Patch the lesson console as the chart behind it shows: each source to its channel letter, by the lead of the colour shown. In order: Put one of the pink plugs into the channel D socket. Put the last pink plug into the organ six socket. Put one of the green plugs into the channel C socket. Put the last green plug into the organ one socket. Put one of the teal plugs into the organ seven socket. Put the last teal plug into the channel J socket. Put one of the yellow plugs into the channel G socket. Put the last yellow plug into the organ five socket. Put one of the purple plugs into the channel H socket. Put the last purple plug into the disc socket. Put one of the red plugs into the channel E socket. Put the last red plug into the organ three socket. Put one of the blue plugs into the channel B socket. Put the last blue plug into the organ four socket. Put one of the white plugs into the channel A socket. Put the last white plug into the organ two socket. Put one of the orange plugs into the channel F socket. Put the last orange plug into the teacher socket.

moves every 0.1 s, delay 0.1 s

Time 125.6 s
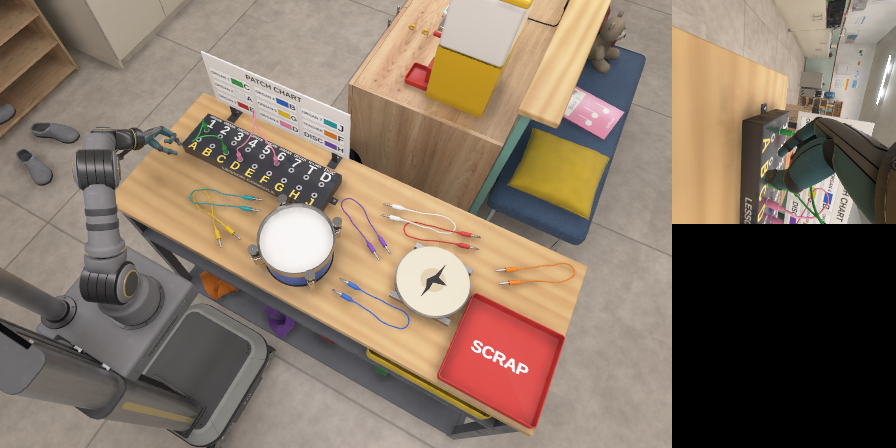C563 R377793464570570486520500598013t512522605i513557606m505537563e371711388

B498430500
B498433499
B498438499
B498443500
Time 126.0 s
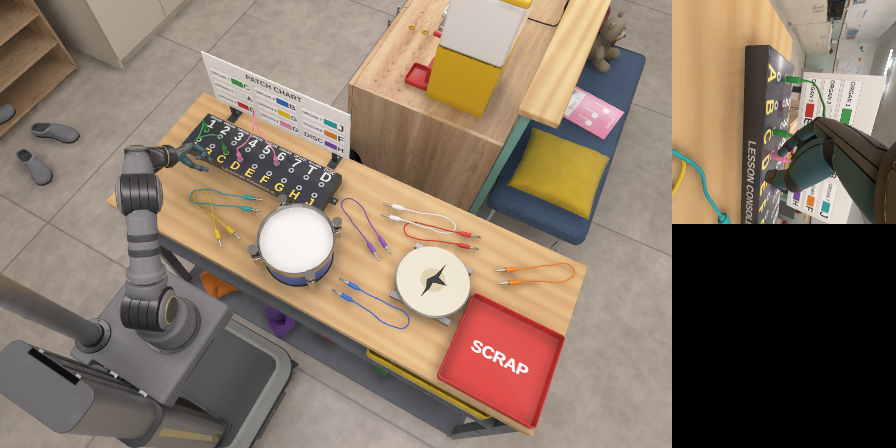C563 R403793448570570486520500598013t512522605i513557606m505537563e397711373

B498448500
B498455500
B499462500
B499471500
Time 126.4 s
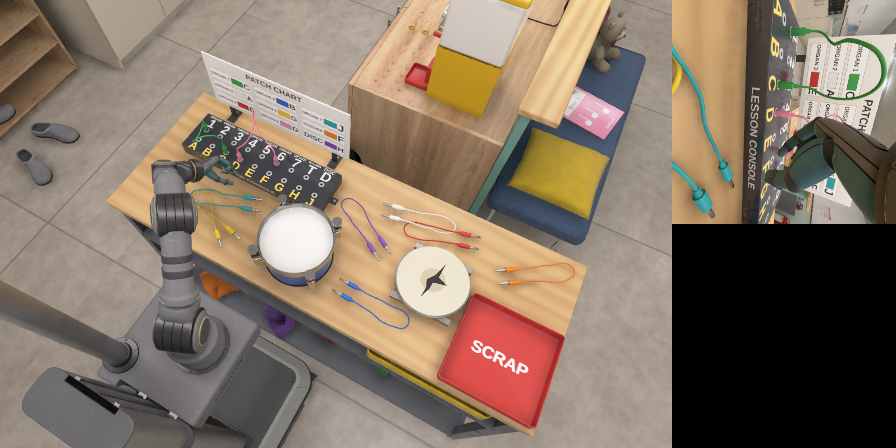C563 R422792437569571486520500598013t512522605i513557606m505537563e416711361

B499479500
B499488500
hold
hold
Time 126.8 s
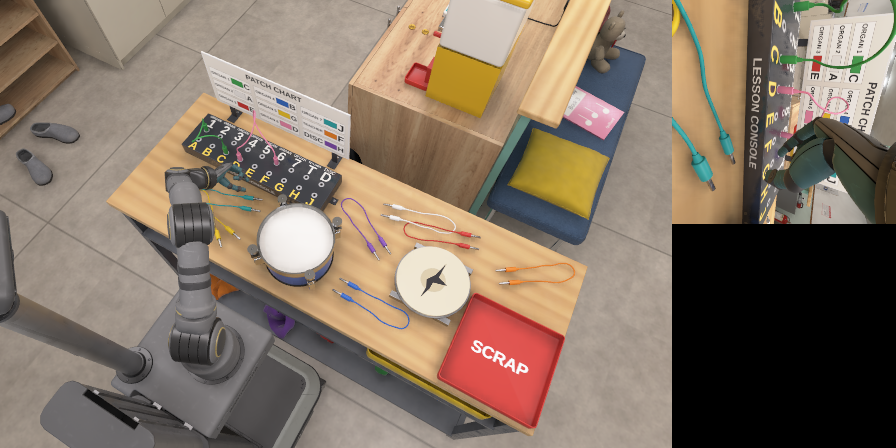C563 R430792432569571486520500598013t512522605i513557606m505537563e424711356

hold
hold
hold
R499507500
